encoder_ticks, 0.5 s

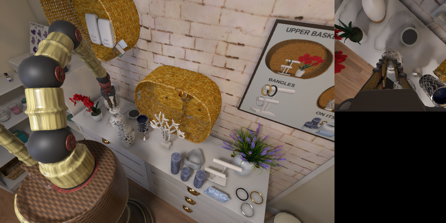R joints -31 36 33 81 3 22 -11, 573 338 268, 10 8 -99, 64 -77 0, 19. Torso joints 537. Base. Camera -52 -469 1113, 63 33 -70, 46 -89 0
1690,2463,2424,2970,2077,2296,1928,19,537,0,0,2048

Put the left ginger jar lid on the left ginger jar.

1700,2454,2447,2996,2087,2256,1908,12,537,0,0,2048
